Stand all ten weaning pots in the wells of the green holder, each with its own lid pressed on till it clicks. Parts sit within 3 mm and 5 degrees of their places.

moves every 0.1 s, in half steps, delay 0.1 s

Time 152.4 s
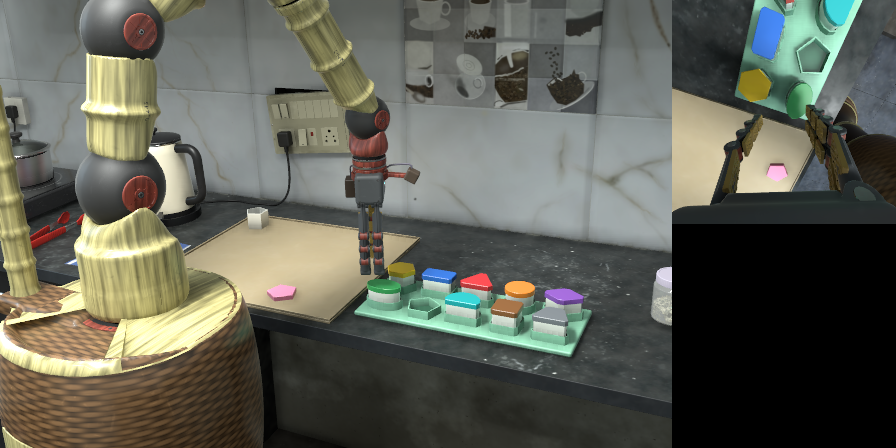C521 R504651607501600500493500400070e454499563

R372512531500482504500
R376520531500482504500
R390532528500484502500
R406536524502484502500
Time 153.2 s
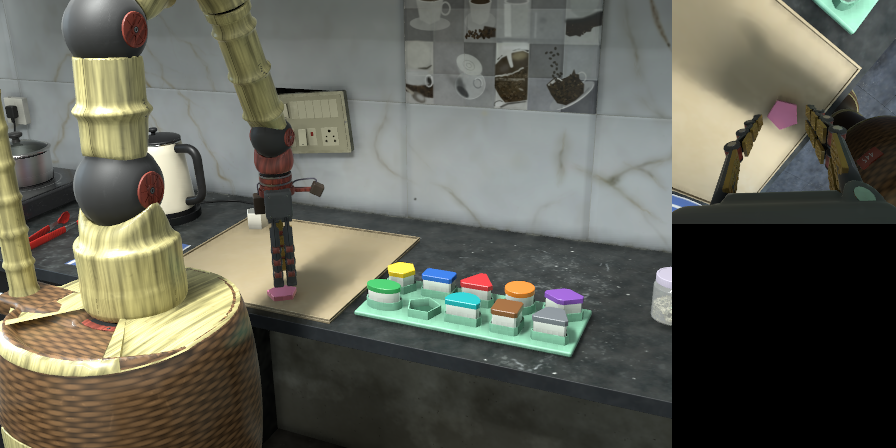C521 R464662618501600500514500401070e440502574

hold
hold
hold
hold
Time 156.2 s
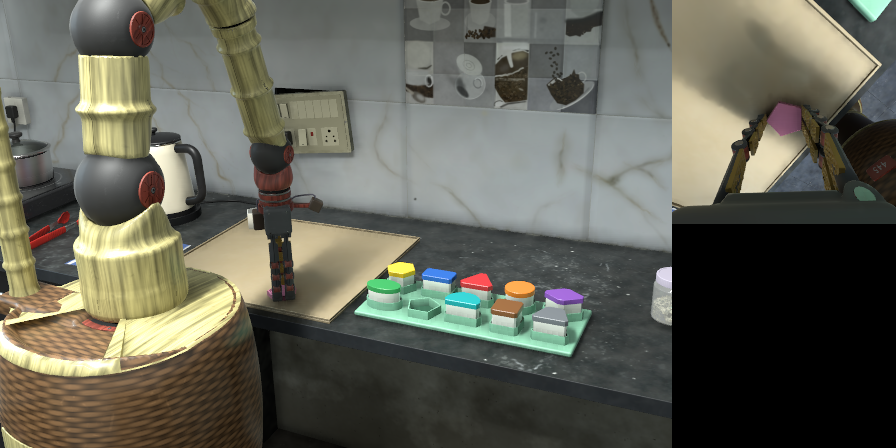C521 R464669618500600500515500401057e443506578

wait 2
R500486500
R498468504e489488485
R494444521500502500500e478476480
R488426543500504500500e474472484
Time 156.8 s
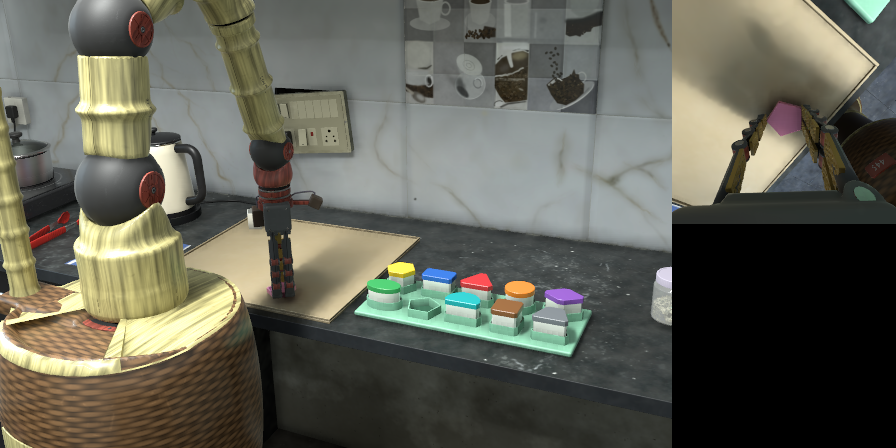C521 R464666619500600500515500401057e440503574

R481426578500508500500e474482506
R473442605500510500500
R469462621500510502500
R467476627500510502500
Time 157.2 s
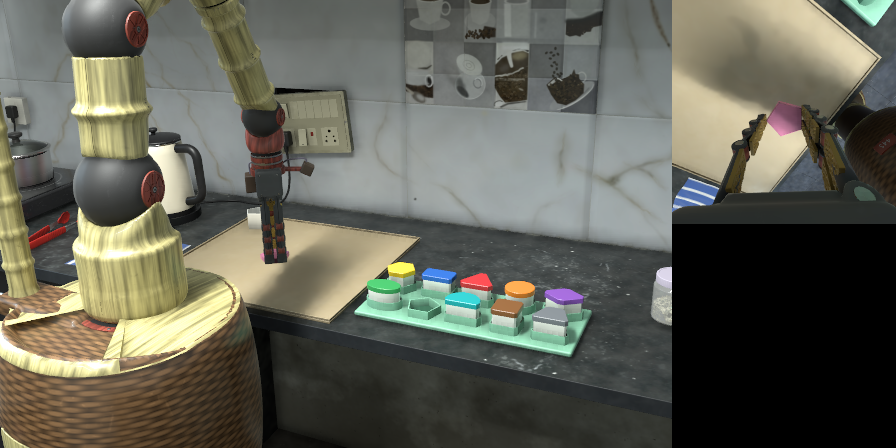C521 R459652637501600500509500400057e435501579

R465488630502512502500
R465494630502512500500
R465496628504512500500
R465496628504510500500
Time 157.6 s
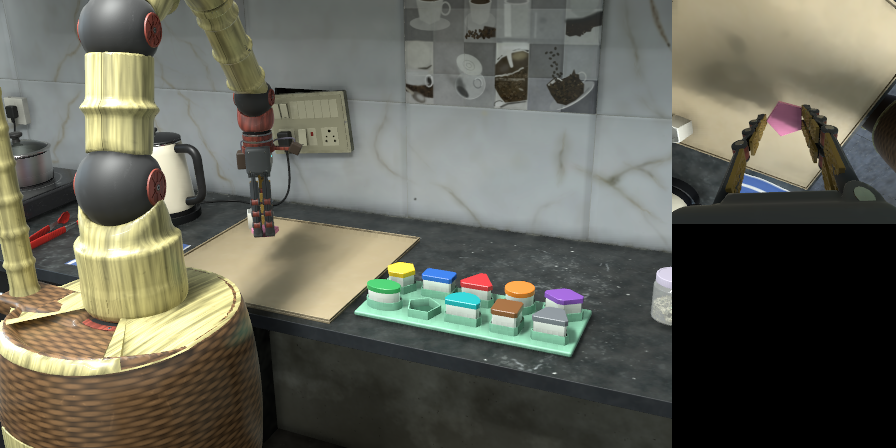C521 R452650665501600498500498400057e432510594

R465496628504510502500
R465498628502512502500
R467500627502512500500
R467502623504512500500
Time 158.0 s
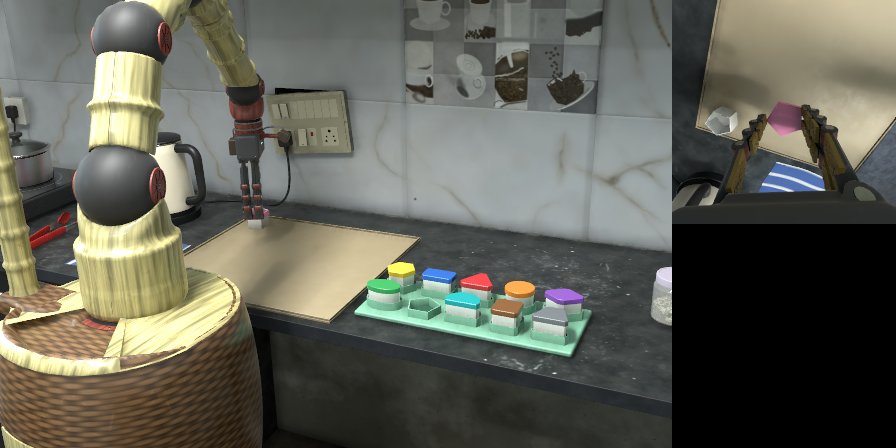C521 R444650693500600498492498400057e429523610

R470506611504510500500
R474510595504510502500
R482512572504508502500
R488512549504506500500
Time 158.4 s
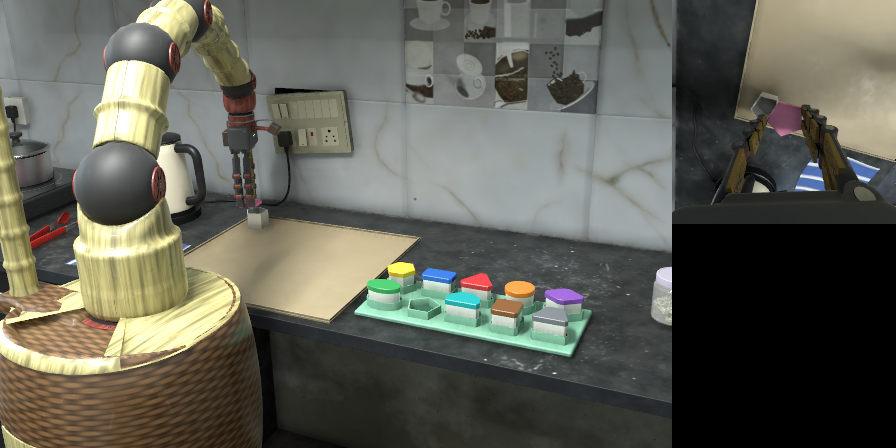C521 R438652716500600499484499401057e427539623

R494508527
R497506510502502500500
hold
hold
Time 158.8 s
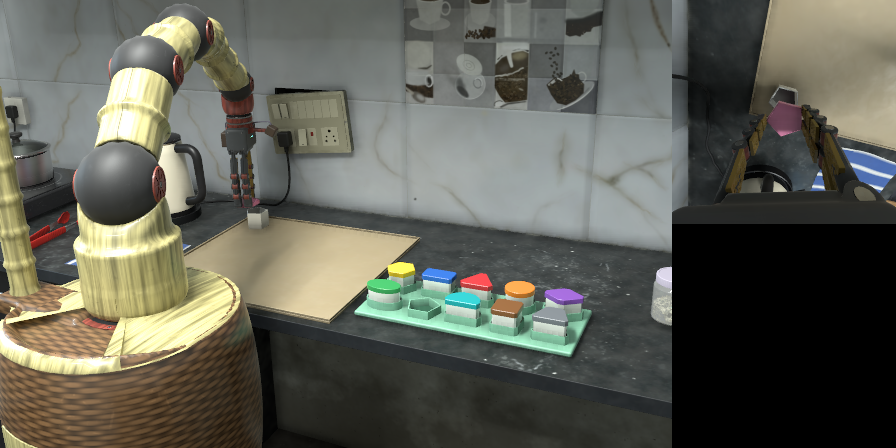C521 R437655722500600500482500402057e426543625

hold
hold
hold
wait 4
R508496495
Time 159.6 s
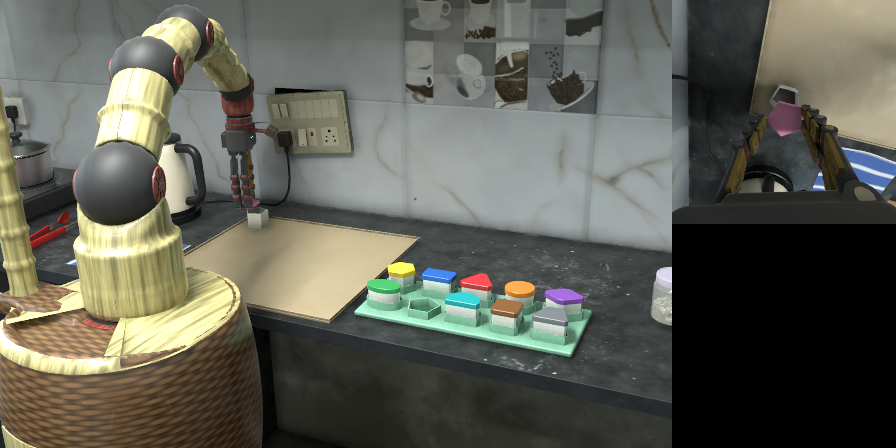C521 R437655722500600500482500402057e426543625

R516498495
R523502492
R527504492
R521506492
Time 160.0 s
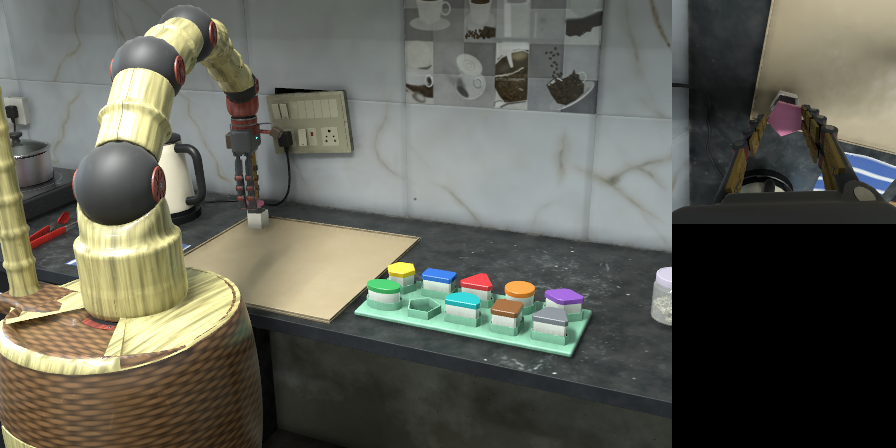C521 R441656721500600500482500402057e428543625

R512508495
R504510496
R502510496
R502508496
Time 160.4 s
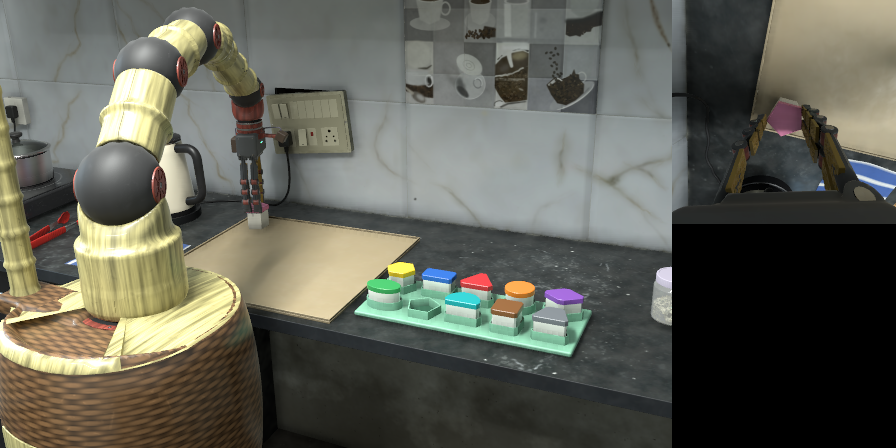C521 R443658721500600500482500402057e429545625

R502508496
R500504496
R500502496
hold
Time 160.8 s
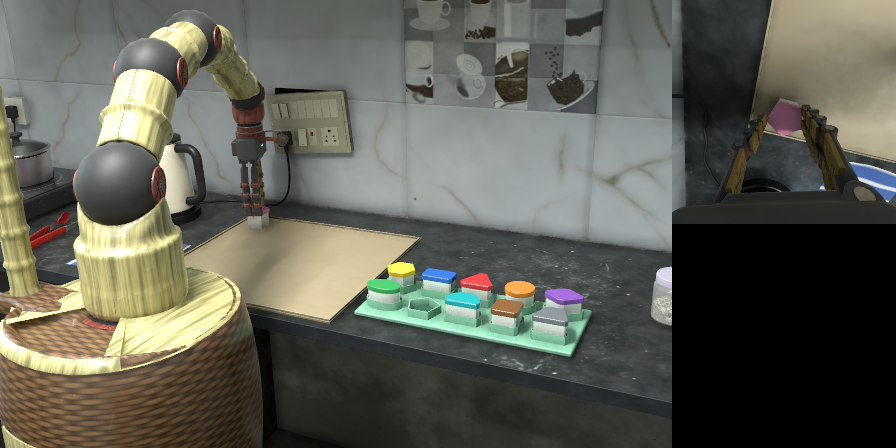C521 R443660721500600500482500402057e429546626

hold
R500504496
R500510496
R500514496
R500518496
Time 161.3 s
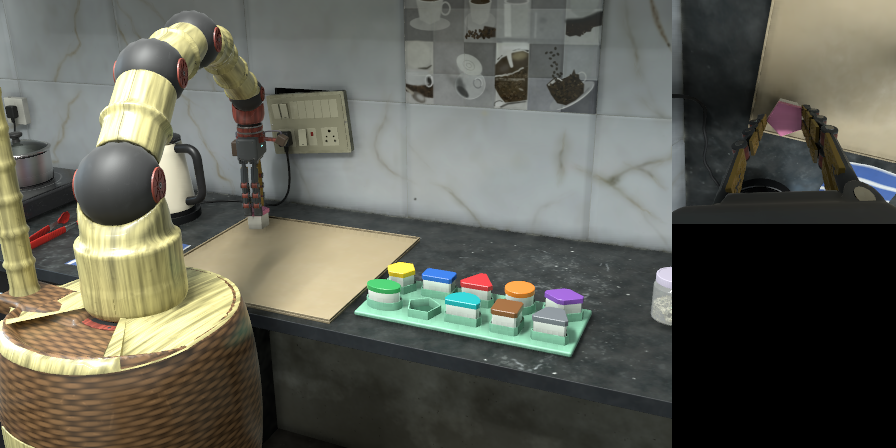C521 R443660721500600500482500402057e429547626

R502518496
hold
R500520496
hold
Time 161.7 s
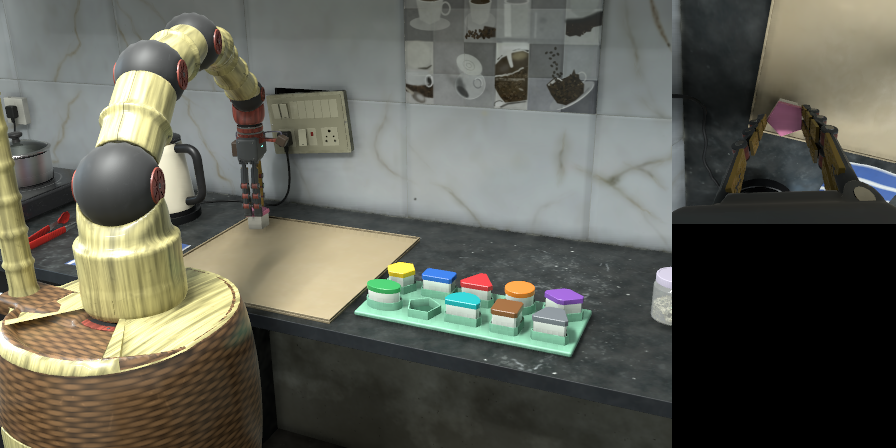C521 R443660721500600500482500402057e430548626

hold
R499494494
R501468494
R505438490
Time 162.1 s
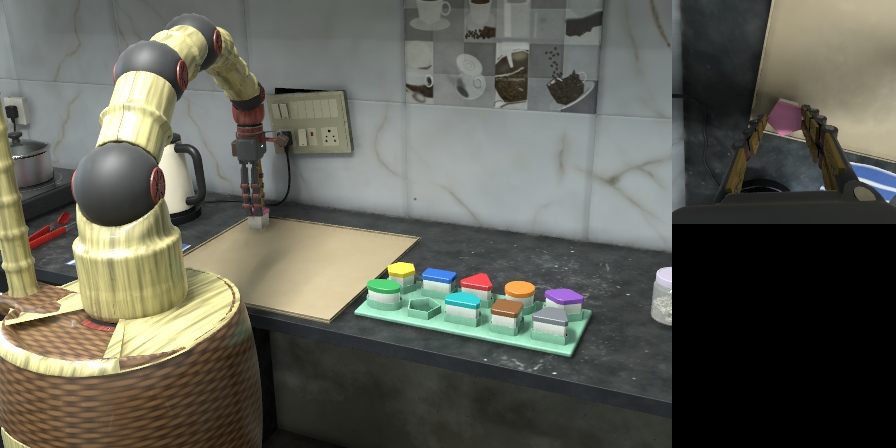C521 R443660721500600500482500402057e429546626

R510414479
R526420454500502500500
R546440430500506500500
R564464408498506502500
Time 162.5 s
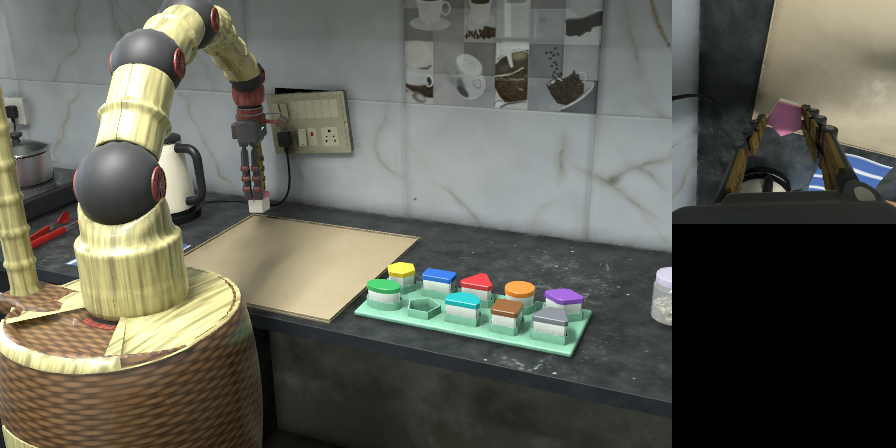C521 R447645715501600501481501402057e431530617

R575480395498506502500
R578492387498508500500
R578494385498508498500
R578496383498508498500
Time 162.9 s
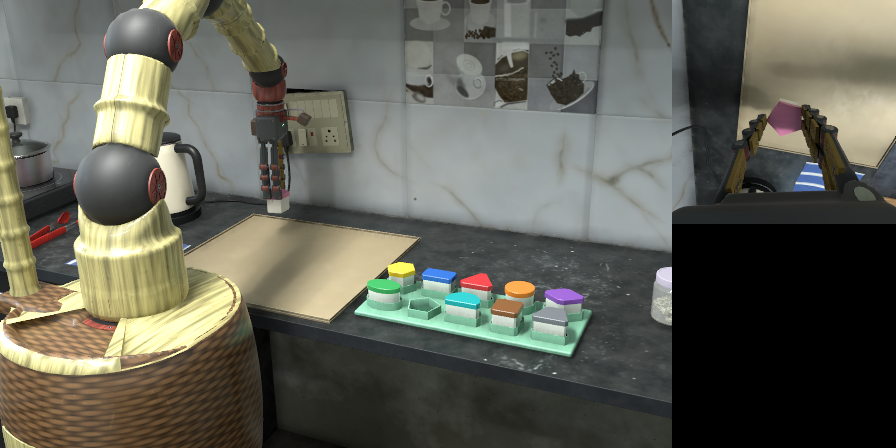C521 R462642693500600501475501403057e439517603

R578496385498508500500
R578496385498508500500
R580496384498508500500
R580498384498506498500
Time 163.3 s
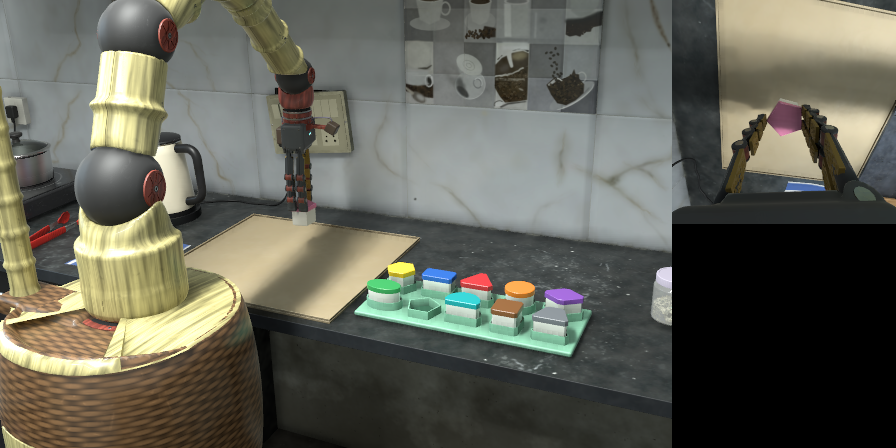C521 R479642668500600501470501405057e446508589

R580498384498506498500
R580496384498508498500
R580496384498508500500
R580496384498508500500
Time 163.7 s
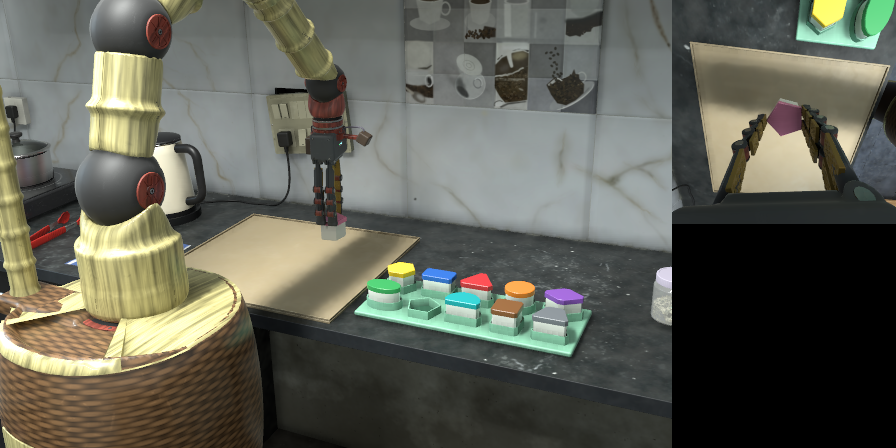C521 R496642644500600501465501406057e452503576

R582498386498508498500
R580498384498508498500
R580498384498506498500
R580496386498506498500
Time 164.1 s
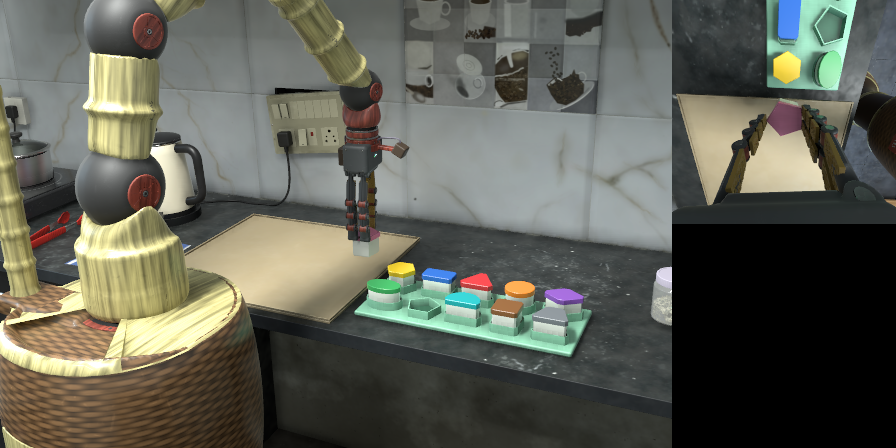C521 R512642620500600501459501409057e459500565

R577498391498508500500
R569504399498508500500
R562512412498508498500
R548520433
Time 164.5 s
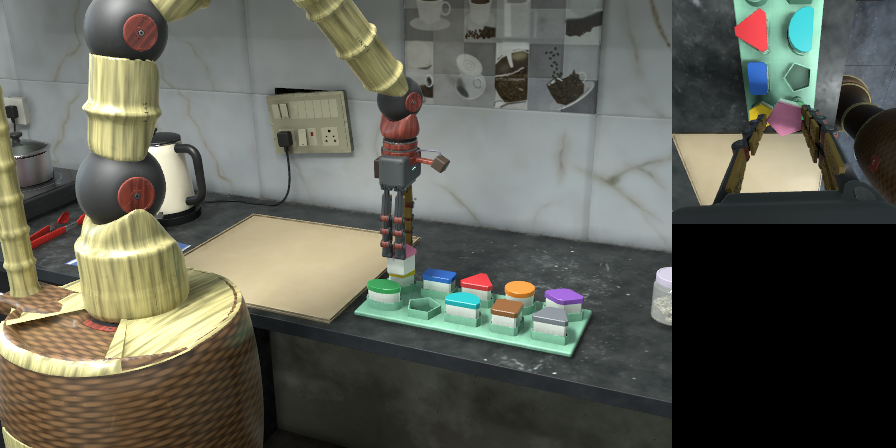C521 R528643597499600501455501411057e466501556

R532526455498504498500
R518530474
R507528487
R502520496
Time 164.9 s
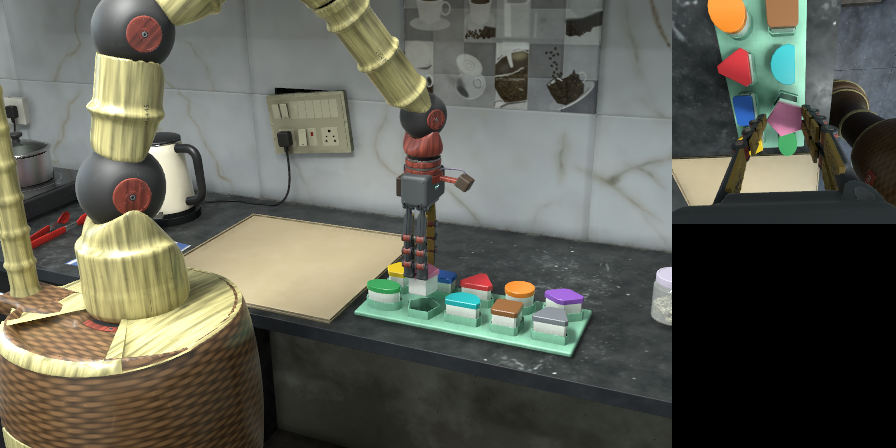C521 R534650588499600500452500412057e471504555

R498512498
hold
hold
hold
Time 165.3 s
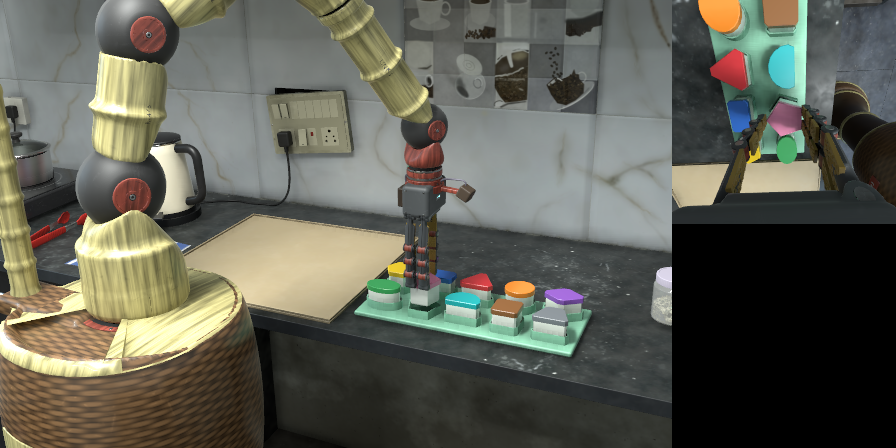C521 R534652588500600500452500412057e472505555

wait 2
R496496502
hold
R496496500
hold
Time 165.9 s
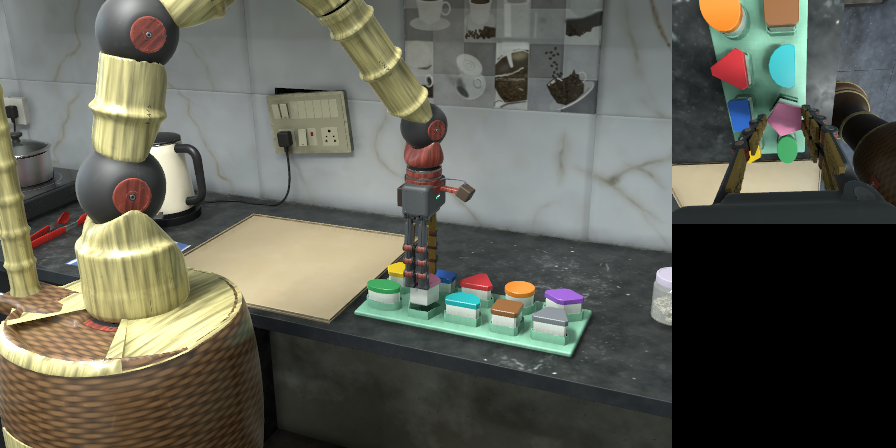C521 R534652588500600500452500412057e472505555

hold
R498500498
R496506498
R496514500
R496518500
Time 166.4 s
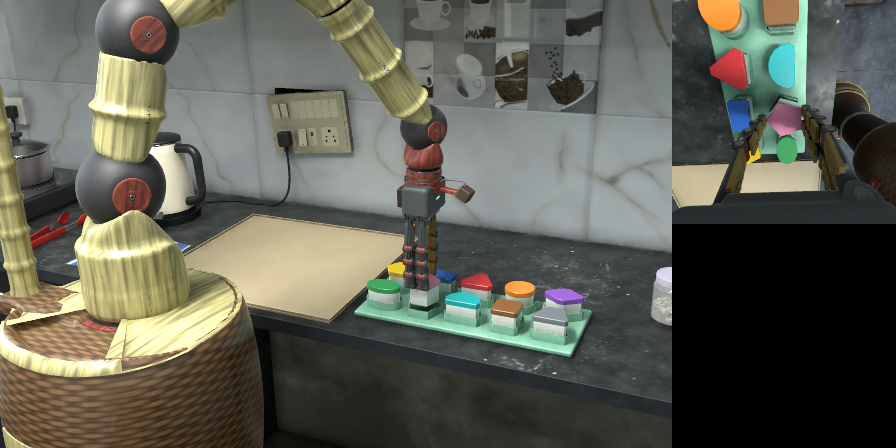C521 R534654588500600500452500412057e473506556

R498522500
R498522498
R498516498
R496508498
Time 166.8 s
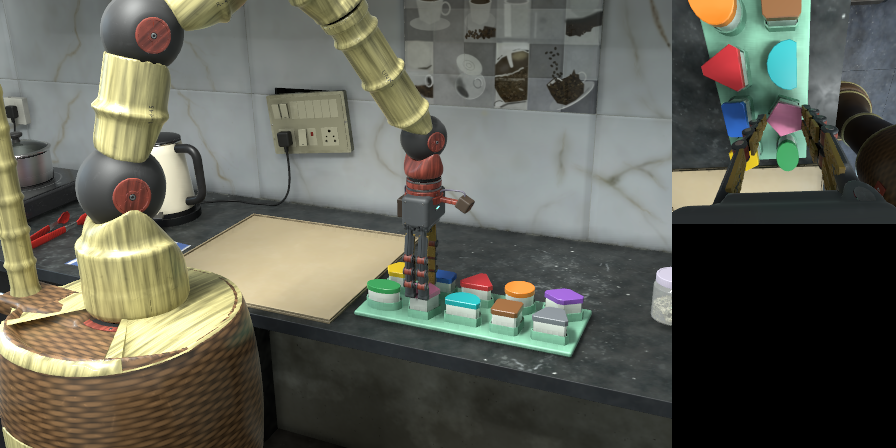C521 R534659588500600500452500412057e475509557

hold
hold
R496500498500500500510
R496498498
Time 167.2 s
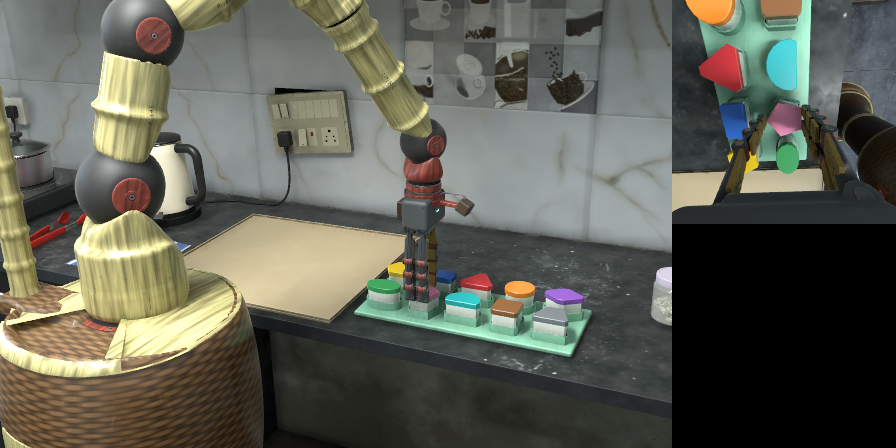C521 R534659588500600500452500412057e475509557

hold
hold
hold
hold
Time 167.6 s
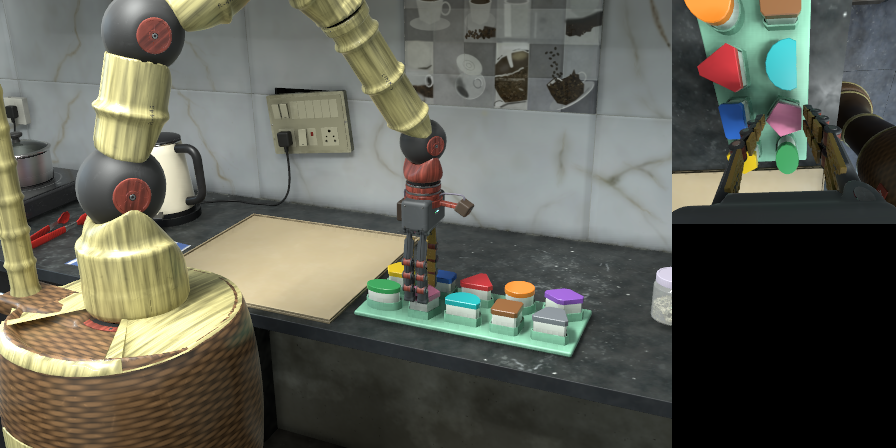C521 R534659588500600500452500412067e475509557

R498494500
hold
hold
hold
R498488498
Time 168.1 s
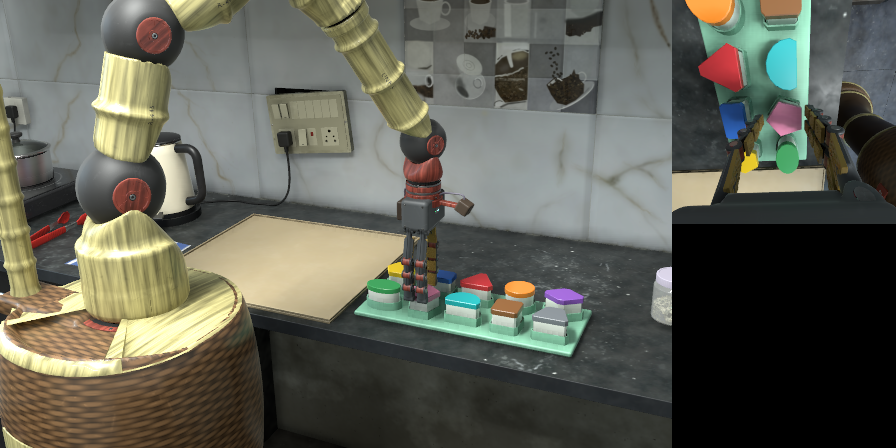C521 R534659588500600500452500412067e475509557

R496474498
R494450499
R490428495
R477408488
